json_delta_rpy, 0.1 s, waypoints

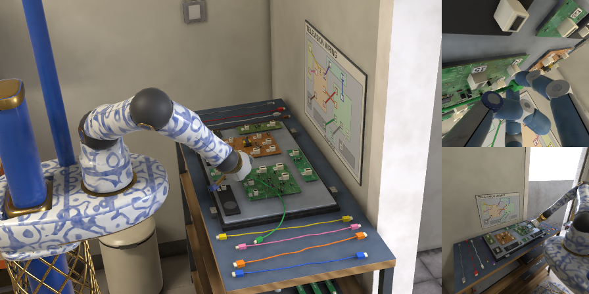R 461 41 70, 34 71 -62, -6 67 74, 17, tips 0 28 101, 11 3 147, -11 2 148. Base. Camera 124 -1533 1053, 15 86 -49, 98 -21 -6

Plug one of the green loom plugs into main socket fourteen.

{"arm": {"position": {"x": 0.0, "y": -0.1, "z": -0.1}, "grip": 0.02, "thumb": {"thumb_x": 0.0, "thumb_y": 0.1, "thumb_z": -0.1}, "index": {"index_x": -11.5, "index_y": -1.6, "index_z": -4.9}, "middle": {"middle_x": 12.0, "middle_y": -0.7, "middle_z": -4.9}}, "base": {"forward": 0.1, "left": 0.0, "turn_left": 0.0}}
